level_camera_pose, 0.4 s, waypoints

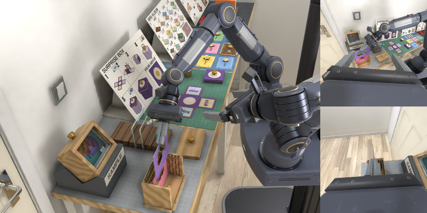R -69 815 868, -24 61 -75, -95 0 31, 1. L 120 605 773, -57 46 68, 75 -4 66, 110. Base. Camera 1072, -5 61 79, 100 9 0
R483704467476561425405500531001 L530651443443546568575496566110 B500500500

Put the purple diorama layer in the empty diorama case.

R482721467476561425405499531000
